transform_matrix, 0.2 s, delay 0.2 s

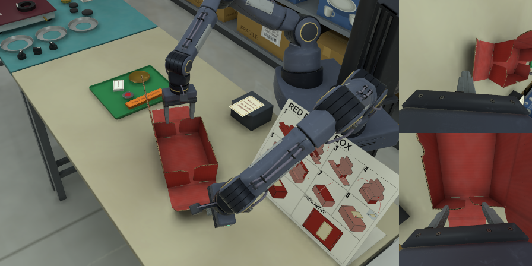R 565 -75 90, 1 0 -100, 100 1 1, 79. L 577 345 78, 11 -50 -86, -6 -87 49, 0. Base. Camera 833 1059 1052, -22 -71 -67, -96 28 1
right matrix: -0.011 1.000 0.013 0.565 1.000 0.011 0.004 -0.075 0.003 0.013 -1.000 0.090; gripper: 0.079
left matrix: 0.992 -0.055 0.112 0.577 0.008 -0.867 -0.497 0.345 0.124 0.494 -0.860 0.078; gripper: 0.000
base: 0.000 0.000 0.000

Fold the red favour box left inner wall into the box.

right matrix: -0.011 1.000 -0.003 0.565 1.000 0.011 0.001 -0.077 0.001 -0.003 -1.000 0.078; gripper: 0.080
left matrix: 0.993 -0.046 0.112 0.575 0.016 -0.867 -0.499 0.290 0.120 0.497 -0.859 0.020
